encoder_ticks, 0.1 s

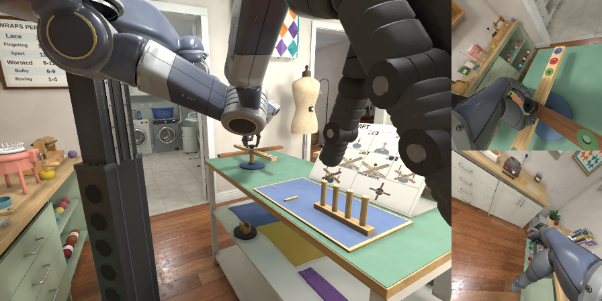R joints -26 69 57 104 -73 -89 1, 468 -394 332, 2 1 -100, 41 -91 0, 96, tips 15 -12 123, 21 106 124, 4 106 125, -13 107 122, -28 104 102. L joints 51 55 28 44 -59 -107 105, 217 681 129, -1 0 -100, 100 4 -1, 35, tips 15 -22 124, 24 -72 126, 6 -72 125, -10 -41 66, -21 -39 60. Torso joints 678. Base. Camera 409 -523 375, -27 94 -22, 96 27 -4
1749,2835,2694,3228,1219,1039,2056,96,15,-12,123,21,106,124,4,106,125,-13,107,122,-28,104,102,2629,2676,2370,2544,1378,827,3243,35,15,-22,124,24,-72,126,6,-72,125,-10,-41,66,-21,-39,60,678,0,0,2048

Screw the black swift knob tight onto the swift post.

1749,2835,2694,3228,1219,1039,2055,96,15,-12,123,21,106,124,4,106,125,-13,107,122,-28,104,102,2628,2676,2370,2544,1378,828,3243,33,15,-24,124,24,-69,126,6,-70,125,-10,-41,65,-22,-40,59,678,0,0,2048
